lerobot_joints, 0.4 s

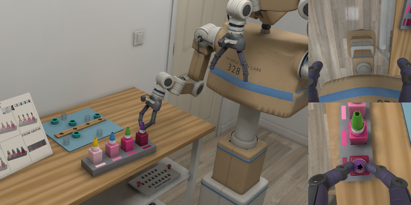R joints -10 12 -6 129 32 -93 80, 344 -346 137, 43 -9 -90, -19 -98 0, 17, tips 0 -17 146, 0 17 146. L joints 153 -6 -108 88 -63 64 -81, 283 19 509, 0 0 -100, 0 -100 0, 126, tips 0 75 146, 0 -74 147. Torso joints 684. Base. Camera 1399 675 973, -66 -61 -44, -70 71 7
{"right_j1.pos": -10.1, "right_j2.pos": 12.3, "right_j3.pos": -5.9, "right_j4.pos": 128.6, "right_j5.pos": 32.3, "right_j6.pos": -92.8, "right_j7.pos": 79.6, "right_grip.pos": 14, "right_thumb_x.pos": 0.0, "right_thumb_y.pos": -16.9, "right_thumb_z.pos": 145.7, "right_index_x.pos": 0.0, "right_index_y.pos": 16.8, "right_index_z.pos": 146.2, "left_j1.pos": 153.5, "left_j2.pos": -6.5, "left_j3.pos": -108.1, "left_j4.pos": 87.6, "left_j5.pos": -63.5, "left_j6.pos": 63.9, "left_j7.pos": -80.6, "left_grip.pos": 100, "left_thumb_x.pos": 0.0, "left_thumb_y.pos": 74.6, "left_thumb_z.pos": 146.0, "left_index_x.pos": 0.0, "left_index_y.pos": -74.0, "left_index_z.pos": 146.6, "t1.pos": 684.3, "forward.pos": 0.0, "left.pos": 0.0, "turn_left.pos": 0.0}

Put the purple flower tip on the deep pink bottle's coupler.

{"right_j1.pos": -9.1, "right_j2.pos": 14.5, "right_j3.pos": -6.7, "right_j4.pos": 130.6, "right_j5.pos": 31.5, "right_j6.pos": -95.8, "right_j7.pos": 82.4, "right_grip.pos": 27, "right_thumb_x.pos": 0.0, "right_thumb_y.pos": -28.8, "right_thumb_z.pos": 146.1, "right_index_x.pos": 0.0, "right_index_y.pos": 28.1, "right_index_z.pos": 146.6, "left_j1.pos": 153.5, "left_j2.pos": -6.5, "left_j3.pos": -108.1, "left_j4.pos": 87.6, "left_j5.pos": -63.5, "left_j6.pos": 63.9, "left_j7.pos": -80.6, "left_grip.pos": 100, "left_thumb_x.pos": 0.0, "left_thumb_y.pos": 74.6, "left_thumb_z.pos": 146.0, "left_index_x.pos": 0.0, "left_index_y.pos": -74.0, "left_index_z.pos": 146.6, "t1.pos": 684.3, "forward.pos": -0.2, "left.pos": 0.0, "turn_left.pos": 0.0}
